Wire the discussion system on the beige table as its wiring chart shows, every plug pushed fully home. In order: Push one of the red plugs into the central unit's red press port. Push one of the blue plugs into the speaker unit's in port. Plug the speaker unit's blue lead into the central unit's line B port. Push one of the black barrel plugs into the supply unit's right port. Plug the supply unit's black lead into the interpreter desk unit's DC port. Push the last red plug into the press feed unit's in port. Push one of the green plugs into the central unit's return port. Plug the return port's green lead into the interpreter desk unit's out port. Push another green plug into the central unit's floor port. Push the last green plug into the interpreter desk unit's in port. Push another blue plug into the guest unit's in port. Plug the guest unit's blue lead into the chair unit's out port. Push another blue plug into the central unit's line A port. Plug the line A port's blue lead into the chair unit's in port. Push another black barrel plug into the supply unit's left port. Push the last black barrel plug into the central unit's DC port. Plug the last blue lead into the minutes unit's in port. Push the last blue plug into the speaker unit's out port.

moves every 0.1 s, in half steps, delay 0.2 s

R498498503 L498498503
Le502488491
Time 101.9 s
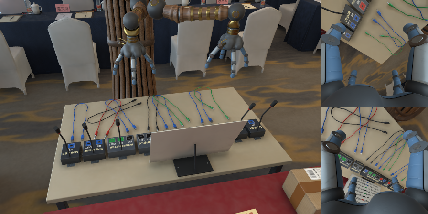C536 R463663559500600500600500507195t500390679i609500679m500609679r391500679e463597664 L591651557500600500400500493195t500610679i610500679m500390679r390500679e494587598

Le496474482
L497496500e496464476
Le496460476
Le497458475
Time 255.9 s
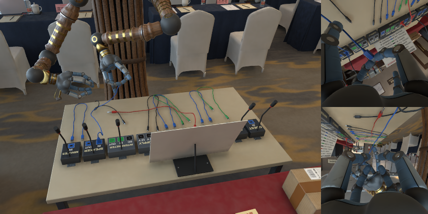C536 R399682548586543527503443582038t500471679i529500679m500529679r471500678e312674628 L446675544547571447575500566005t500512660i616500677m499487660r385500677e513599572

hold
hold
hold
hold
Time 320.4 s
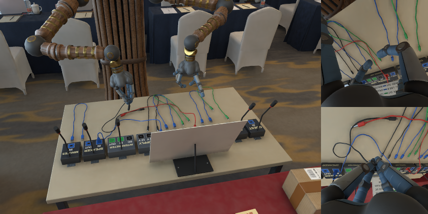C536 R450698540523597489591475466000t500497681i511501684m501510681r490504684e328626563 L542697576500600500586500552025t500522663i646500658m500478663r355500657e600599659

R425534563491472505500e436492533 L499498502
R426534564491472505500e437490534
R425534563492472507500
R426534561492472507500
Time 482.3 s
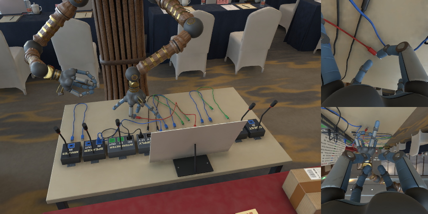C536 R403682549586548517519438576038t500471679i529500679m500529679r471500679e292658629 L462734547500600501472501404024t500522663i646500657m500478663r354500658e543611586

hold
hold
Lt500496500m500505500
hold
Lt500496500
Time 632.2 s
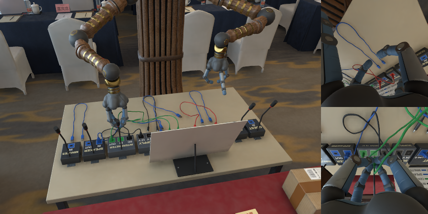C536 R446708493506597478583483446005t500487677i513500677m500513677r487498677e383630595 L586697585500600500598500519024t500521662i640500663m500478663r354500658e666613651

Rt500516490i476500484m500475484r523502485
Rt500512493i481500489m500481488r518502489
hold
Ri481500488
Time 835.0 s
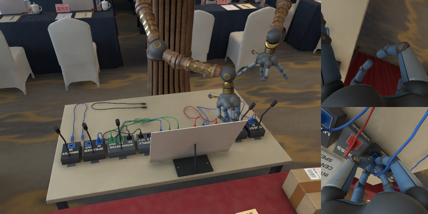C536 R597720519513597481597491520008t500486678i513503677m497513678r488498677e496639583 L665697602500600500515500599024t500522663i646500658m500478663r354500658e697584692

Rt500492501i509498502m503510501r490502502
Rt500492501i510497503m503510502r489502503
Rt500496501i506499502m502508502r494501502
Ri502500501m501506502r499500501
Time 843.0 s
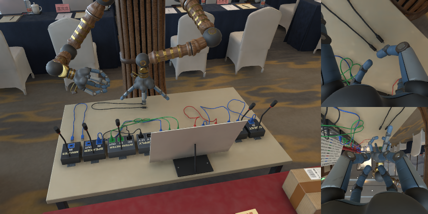C536 R421682552586548517520438576038t500471679i529500679m500529679r472500678e344670641 L475723572500600500501500600024t500522663i646500658m500478663r354500658e573625593

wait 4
L502498501
hold
hold
hold
L506526502500496500500
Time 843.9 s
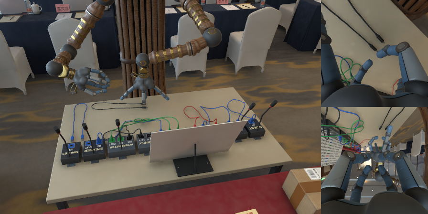C536 R421682552586548517520438576038t500471679i529500679m500529679r472500678e344670641 L475722572500600500501500600024t500522663i646500658m500478663r354500658e573625593

L507552501500490500500
L507556501499490502500
L507546501499492502500e495524509
L504538501
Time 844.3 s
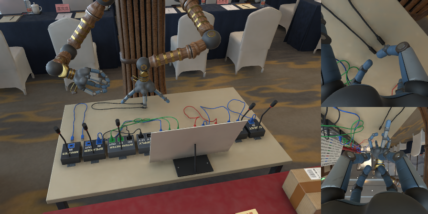C536 R421682552586548517520438576038t500471679i529500679m500529679r472500678e344670641 L476731572500600500495500600024t500522663i646500658m500478663r354500658e573631595

L502528501
L503516502
Lt500500502m500503500
Lt500498503m500505500
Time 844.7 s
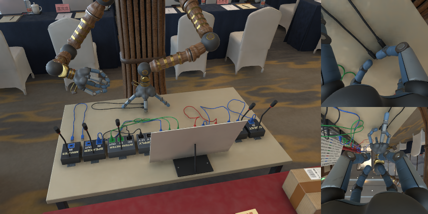C536 R421682552586548517520438576038t500471679i529500679m500529679r472500678e344670641 L476737572500600501493499600021t500519660i646500658m500478663r354500658e572633596

Lm500505500
Lt500498502m500505500
Lt500497502m500505500
L499508502496498499500m500505500
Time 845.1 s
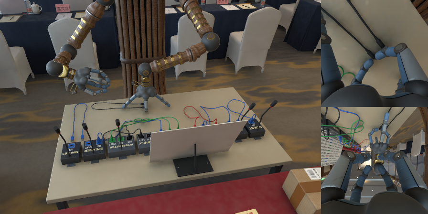C536 R421682552586548517520438576038t500471679i529500679m500529679r472500678e344670641 L477737572499600502494498600012t500515661i646500658m500483663r354500658e572633596

L498504503t500497501m500502499
Lt500497497i497500502m500510493r503500502
Lt500491492i493500506m500519484r507500506
Lt500487487i492500506m500526476r508500506
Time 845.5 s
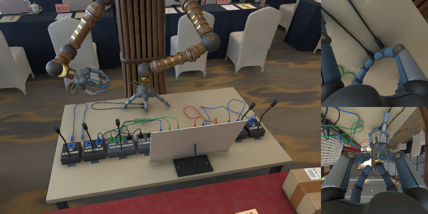C536 R421682552586548517520438576038t500471679i529500679m500529679r472500678e344670641 L477737572500600501493499600006t500512662i645500658m500486664r355500658e572633596

L499502502i492500506m500524478r508500506
L499488502t500486488i492500506m501524480r508500506
L500470503i492500505m501524479r508500505
L503454500498498506500t500487489i492500505m501522481r508500505e523480500
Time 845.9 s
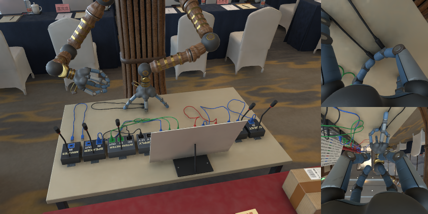C536 R421682552586548517520438576038t500471679i529500679m500529679r472500678e344670641 L476737572500600501493499600004t500512661i637500665m499488661r363500665e572633596

L506444499496496515500t500490492i492500505m501517486r508500505e544480512
L511434496496496525500t500493495i492500505m501512491r508500505e568486530
R509498505501500498500 L512428494495494532500i491500505r509500505e582492544
R536504513503500490500 L512424494494492536500t500491494i491500504m500515489r509500504e585498554
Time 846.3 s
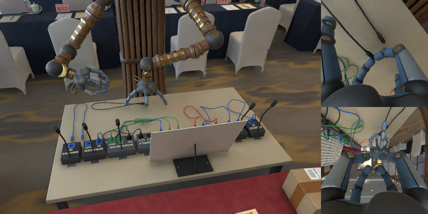C536 R421682552586548517520438576038t500471679i529500679m500529679r472500678e344670641 L477725571489599498491501600004t500512661i625500672m500488662r375500672e582629599

R565508521502500481500 L511422493494494536500t500489491i492500504m500517486r508500504
R579510526503500477500 L511422493496494535500t500488490m500520484
R580512528504500475500e561542523 L511424493497494536500t500486488i498500501m500522481r502500501
R579512526504500475500 L509424492496494538500t500485487m501524479
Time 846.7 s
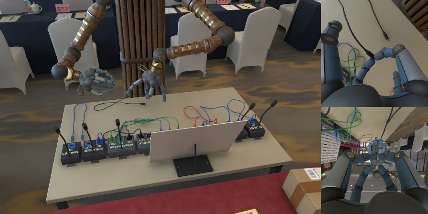C536 R433683556591537518512434574038t500471679i529500679m500529679r472500678e353678644 L478707569464593493485502599004t500512662i616500677m500488662r384500677e600629612

R579510526506500477500 L509428492496494535500e549514564
R580510528506500477500 L508456496498496522500t500484487e529508538
R574510525505500478500 L503486500e509504512
R543506516503500487500 Lt500486488m501523481e499504502
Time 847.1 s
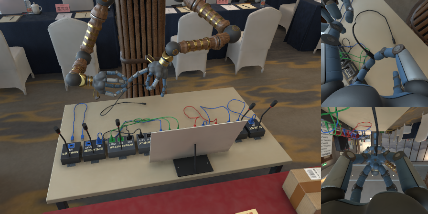C536 R451685561596518519499430572038t500471679i529500679m500529679r472500678e368687650 L480693567445583489481501598004t500512662i615500677m499488662r385500677e610631624

R512502507 Lt500489491i497500501m501518485r503500501
Lt500493494i496500502m501513490r504500502
Lt500493495i498500501m501512492r502500501
Li501500500m501512491r499500500
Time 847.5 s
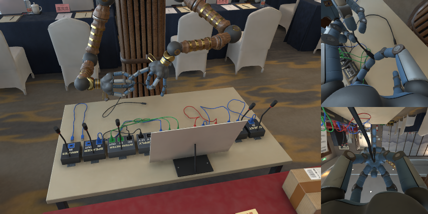C536 R457686563597512519495430571038t500471679i529500679m500529679r472500678e374689652 L479693567444582489481500598004t500512662i613500678m500488662r387500678e610632625

Li502500499r498500499
hold
L499500504
hold
hold
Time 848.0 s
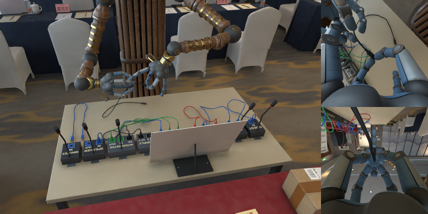C536 R457686563597512519495430571038t500471679i529500679m500529679r472500678e373689652 L479693567444582489481500598005t500513662i614500678m500488662r386500678e610632625

hold
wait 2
R521498506496498499500t500495500i505500500m500505500r495500501
R540498511494496498500
R547498512496496499500
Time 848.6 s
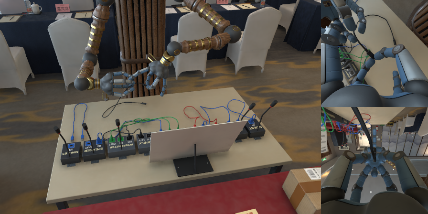C536 R457686563597512519495430571038t500471679i529500679m500529679r472500678e373689652 L479693567444582489481500598005t500513662i614500677m500488662r386500677e610632625

R543500511r498500500
R540502511
R534504512t500504500i497500500m500497500r504500500e513504503
R524506509t500503499i496500499m500496499r505500499
